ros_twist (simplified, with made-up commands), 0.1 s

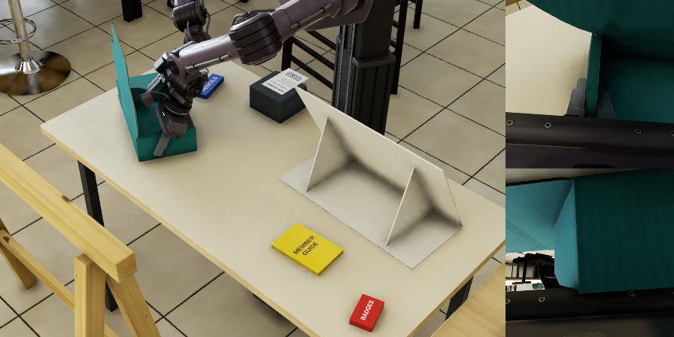R 504 -91 41, 74 0 -67, 1 100 0, 2. L 524 142 28, 43 1 -90, 1 -100 0, 9. Base. Camera 748 1657 1240, -23 -73 -65, -95 30 0

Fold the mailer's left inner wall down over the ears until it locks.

right_twist: {linear: {x: 0.000, y: 0.000, z: 0.000}, angular: {x: 0.00, y: 0.00, z: 0.00}}
right_gripper: {position: 0.003}
left_twist: {linear: {x: 0.001, y: 0.000, z: -0.005}, angular: {x: 0.00, y: 0.00, z: 0.00}}
left_gripper: {position: 0.007}
cmd_vel: {linear: {x: 0.000, y: 0.000}, angular: {z: 0.00}}
